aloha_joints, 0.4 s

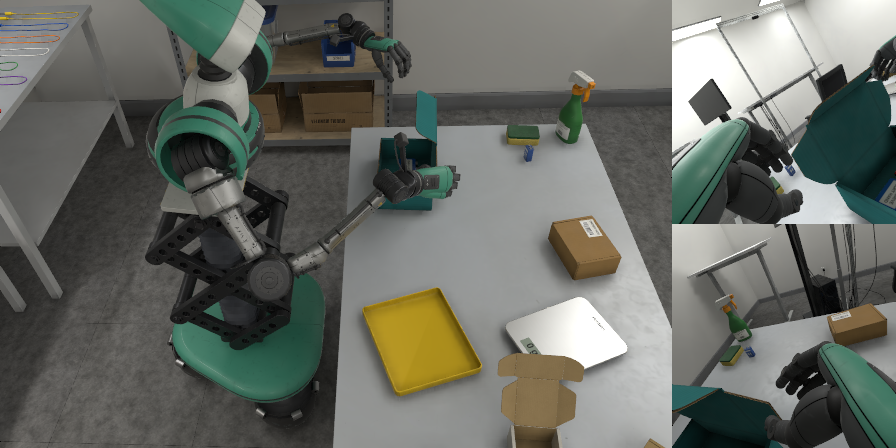R joints 36 34 -27 108 56 -50 59, 569 -43 957, 5 84 -54, 100 -7 0, 32, tips 15 23 124, 21 70 125, 4 70 125, -12 70 122, -28 72 109. L joints -23 61 38 108 -56 47 130, 476 376 978, 41 -44 -80, -70 40 -59, 28, tips 15 -25 125, 21 -68 125, 4 -68 126, -13 -69 121, -27 -71 109. Torso joints 226. Base. Camera 440 -1217 1917, -8 71 -70, 100 5 -6
[-0.406, 1.068, 0.665, 1.887, -0.983, 0.815, 2.270, 0.30, 0.015, -0.025, 0.125, 0.021, -0.068, 0.125, 0.004, -0.068, 0.126, -0.013, -0.069, 0.121, -0.027, -0.071, 0.109, 0.635, 0.592, -0.480, 1.889, 0.971, -0.875, 1.033, 0.34, 0.015, 0.023, 0.124, 0.021, 0.070, 0.125, 0.004, 0.070, 0.125, -0.012, 0.070, 0.122, -0.028, 0.072, 0.109, 0.226, 0.000, 0.000, 0.000]

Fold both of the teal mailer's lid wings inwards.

[-0.406, 1.067, 0.666, 1.887, -0.983, 0.815, 2.270, 0.29, 0.015, -0.025, 0.125, 0.021, -0.068, 0.125, 0.004, -0.068, 0.126, -0.013, -0.069, 0.122, -0.027, -0.071, 0.110, 0.636, 0.589, -0.482, 1.890, 0.964, -0.877, 1.037, 0.24, 0.016, 0.033, 0.122, 0.021, 0.064, 0.124, 0.004, 0.067, 0.124, -0.012, 0.069, 0.122, -0.028, 0.071, 0.109, 0.226, 0.000, 0.000, 0.000]
